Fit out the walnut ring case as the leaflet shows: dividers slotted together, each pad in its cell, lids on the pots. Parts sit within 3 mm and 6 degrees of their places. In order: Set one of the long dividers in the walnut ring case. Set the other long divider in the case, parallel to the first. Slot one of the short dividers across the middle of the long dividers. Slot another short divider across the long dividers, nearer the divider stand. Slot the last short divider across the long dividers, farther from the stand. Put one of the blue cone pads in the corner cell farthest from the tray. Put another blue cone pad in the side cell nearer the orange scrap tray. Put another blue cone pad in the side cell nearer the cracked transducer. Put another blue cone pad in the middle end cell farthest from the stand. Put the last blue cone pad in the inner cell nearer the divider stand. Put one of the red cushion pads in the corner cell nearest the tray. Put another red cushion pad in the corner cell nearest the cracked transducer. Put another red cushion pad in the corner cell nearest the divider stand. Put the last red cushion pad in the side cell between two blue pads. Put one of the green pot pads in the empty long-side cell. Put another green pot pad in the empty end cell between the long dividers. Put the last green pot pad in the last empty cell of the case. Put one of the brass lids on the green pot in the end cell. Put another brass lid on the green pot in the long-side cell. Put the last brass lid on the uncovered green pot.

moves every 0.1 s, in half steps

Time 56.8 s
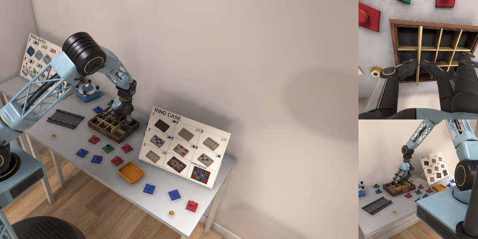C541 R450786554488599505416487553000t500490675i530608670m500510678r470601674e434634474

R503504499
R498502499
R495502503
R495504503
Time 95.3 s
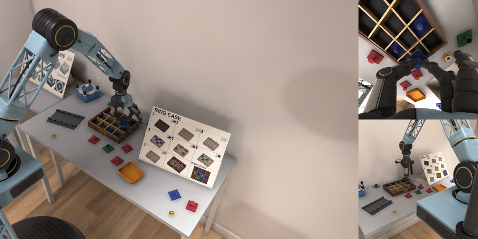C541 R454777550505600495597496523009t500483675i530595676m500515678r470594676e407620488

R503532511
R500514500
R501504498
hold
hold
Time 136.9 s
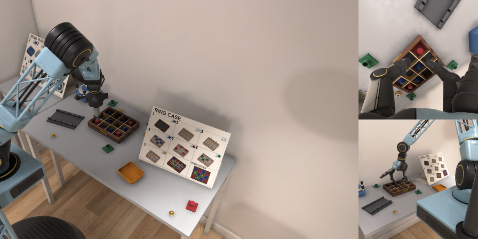C541 R418771554496598518478482596038t500469676i530625657m500529678r470625657e426621462

R568468416
R576476409497496501500
R581482406
R584486405496496501500
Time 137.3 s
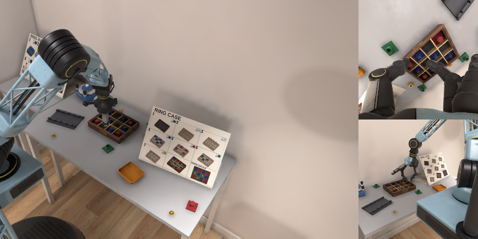C541 R433766536495598517476482595042t500467676i530625657m500532678r470625657e428618443

R584490405496496499500e513502410
R585490407496496499500e512506414
R587494408496496499500e511510418
R587494410496496499500e510512421
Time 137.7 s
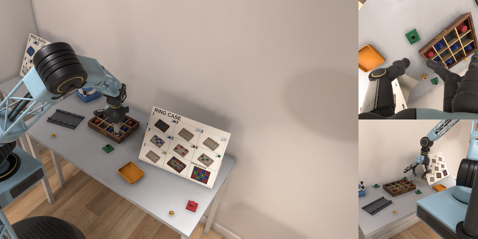C541 R450765517495599515473484595042t500467676i530625657m500532678r470625657e430619425

R587496410496496499500e509514425
R591498409496496499500e509516430
R592498411496496499500e510520434
R592500413494496498500e509522438
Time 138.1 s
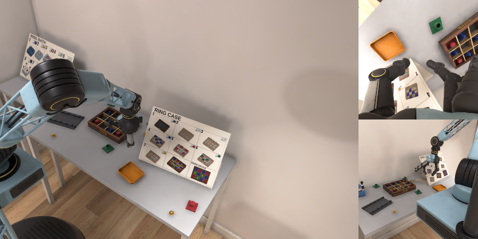C541 R468764499495599513470486594042t500467676i530625657m500532678r470625657e432623409

R590500413495496496500e510524442
R592502413495496496500
R594502414497496497500
R595506416496494499500
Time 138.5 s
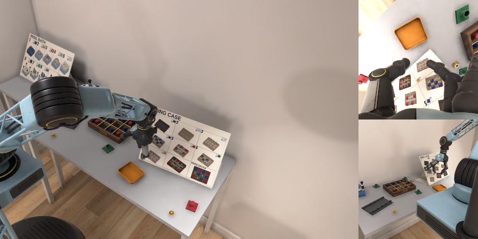C541 R487764481496599511466489594042t500467676i530625657m500532678r470625657e435628398

R595506416496494499500e518536455
R594508418496496499500e519540460
R596508419497496497500e519540464
R598510421497496497500e522542469
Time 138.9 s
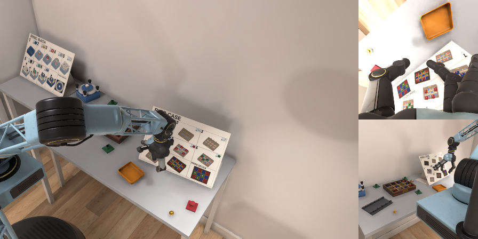C541 R506766465496600509463490592042t500467676i530625657m500532678r470625657e439636389

R598512421495496496500e525544472
R598516421
R598518426497496497500
R600522426497496497500
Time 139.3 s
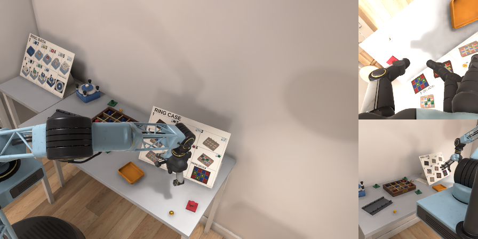C541 R526769449496600507460492591042t500467676i530625657m500532678r470625657e444646384

R600530428497496497500e537564488
R597538431497498497500e540572492
R585548441497498497500e540572498
R568554456
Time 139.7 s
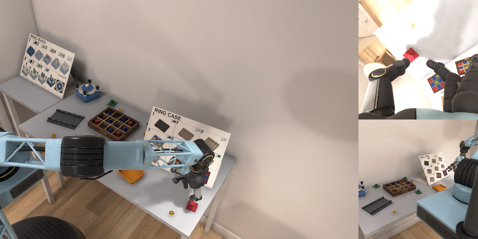C541 R544777436497600505458494591042t500467676i530625657m500532678r470625657e452661382

R544550474
R523538488
R509524499
R502510501
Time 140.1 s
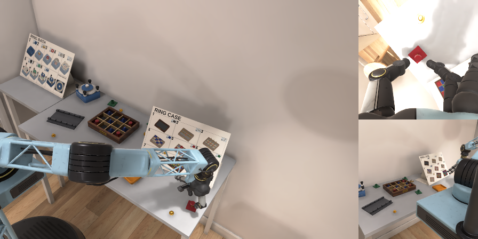C541 R549785433497600505458494591042t500467676i530625657m500532678r470625657e456668382

hold
hold
hold
R499510502t500502500m500498500
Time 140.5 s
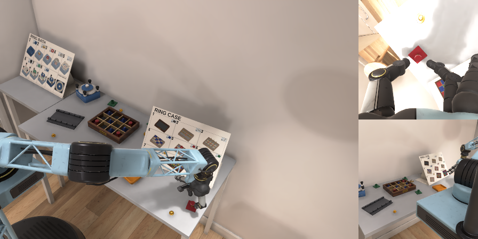C541 R549785433498600505458495591042t500467676i530625657m500532678r470625657e456668383

R501520503500498500500t500506500m500495500
R501530503m500494500
R502532501t500506500m500494500
R499528502t500506500m500494500
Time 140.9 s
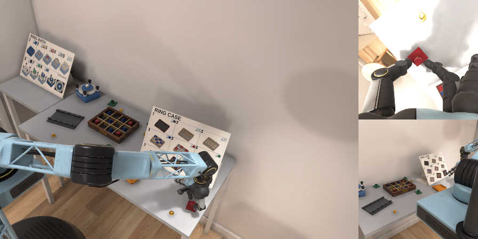C541 R549790434498600505457495590031t500472676i530625657m500526678r470625657e458671383

R499518502t500506500m500494500
R500508500t500506500m500494500
Rt500506500m500494500
Rt500506500m500494500
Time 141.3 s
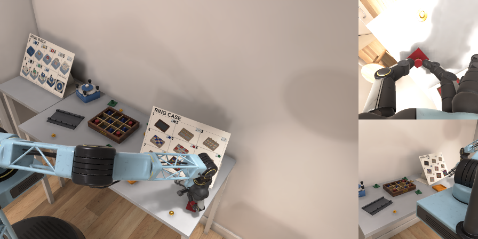C541 R549792434498600505457495590018t500479677i530625657m500520679r470625657e458672383

Rt500502499m500496498
Rt500504498i500496503m500491496r500497502
Rt500508496i500493506m500487494r500493506
Ri500493506m500487495r500493506
Rt500509496i500492506m500487495r500492506
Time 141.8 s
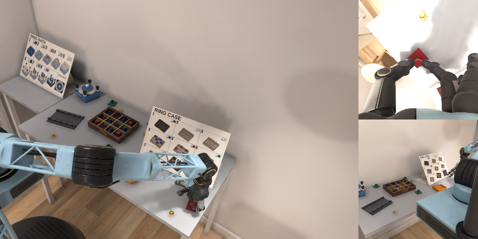C541 R549792434498600505457495590016t500479676i530619662m500519678r470620661e458672383

Rt500509497i500492506r500492506
R497486501i500492506r500492506
R495464503i500492505r500492505e490484493
R476442509i500492505r500492505
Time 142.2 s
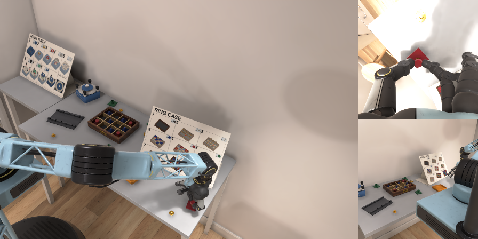C541 R549790434498600505457495590016t500479676i530610669m500519678r470610669e457670383

R445430521i500492505r500493504
R417432537501502498500i500492505r500492504
R399442548e448410492
R393456555503504499500i500497501r500494503e449418497
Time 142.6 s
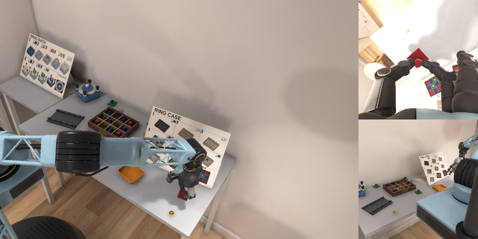C541 R535777440499600505458496591016t500479676i530600674m500519678r470600674e448654381

R391466562r500494503e453426504
R391472567503504499500i500499500e455430516
R393478574503504499500i500497501e459434523
R394482578503504499500e465440533
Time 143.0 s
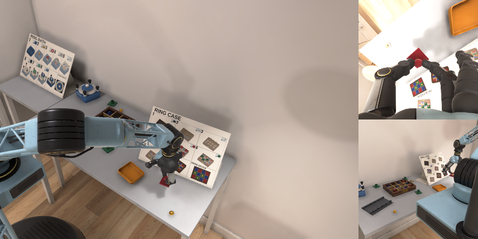C541 R513771453502600506461495592016t500479676i530598675m500519678r470595676e439639384

R397484581503504499500i500496501e469444539
R401486584503504499500e471448546
R404488587503504499500e475452553
R406492592503504499500e479458561
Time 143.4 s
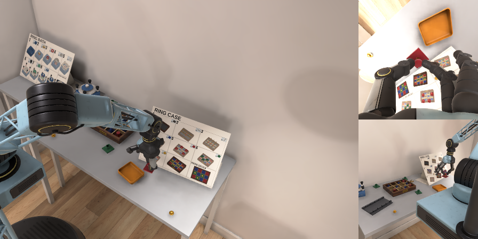C541 R493768469504600507464495593016t500479676i530594676m500519678r470595676e433628394

R410494596503504499500e482460566
R412496596503504499500e484466571
R415496599503504497500e487470576
R420496603501506496500e490474581
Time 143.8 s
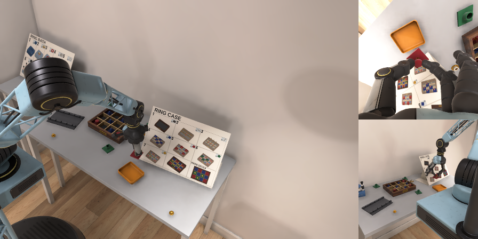C541 R475767489507599508467495594016t500479676i530594676m500519678r470595676e429620409

R423498606501506496500
R426500609503504499500
R430502610503504497500
R436502612503504497500e497498591
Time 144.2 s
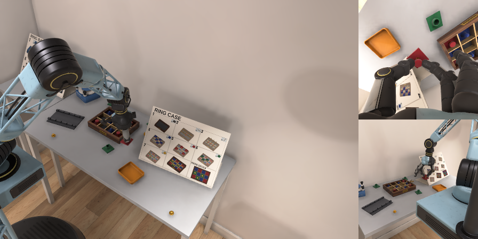C541 R462767508509599508470495595016t500479676i530594676m500519678r470595676e427616427

R439504615501504496500e501506590
R443506616503504499500
R447508618503504497500
R450508621503504497500
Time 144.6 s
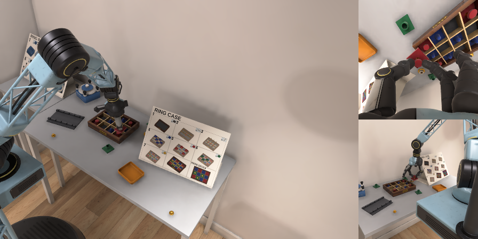C541 R449768534512599509473495596016t500479676i530594676m500519678r470595676e427618446

R456510622501504496500e505528598
R462516622
R468522622501504498500
R472526617503502497500
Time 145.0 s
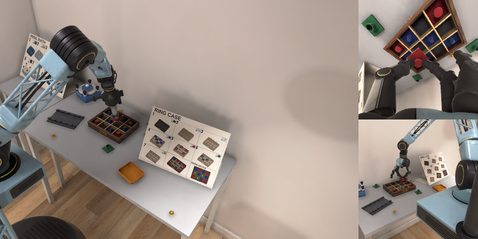C541 R442771558514599508476496597016t500479676i530594676m500519678r470595677e429625467

R478530606503502497500
R486532577e509546566
R496532547
R500524519
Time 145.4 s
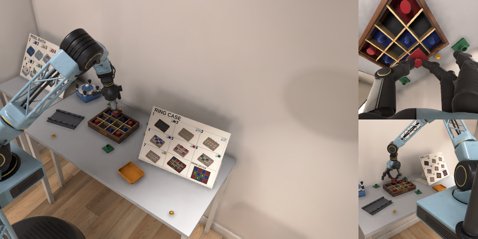C541 R438778575515598508477495597016t500479676i530594676m500519678r470595676e430635481

hold
R500500500
hold
hold
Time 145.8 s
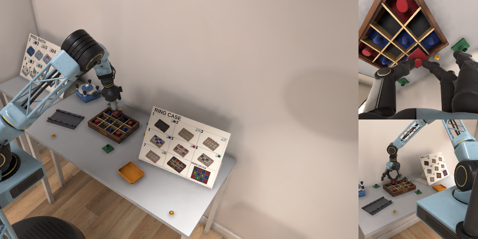C541 R438779576516598509476495597016t500479676i530594676m500519678r470595676e430635482

R498512499
R497524497502498501500
R490522497
R489510495
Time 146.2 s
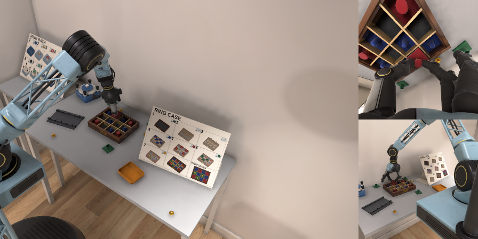C541 R437783575515598510476494597016t500479676i530594676m500519678r470595677e430636483

R492506498498500506500
R500510500496500511500
R508516502495500517500
R508516500496500520500
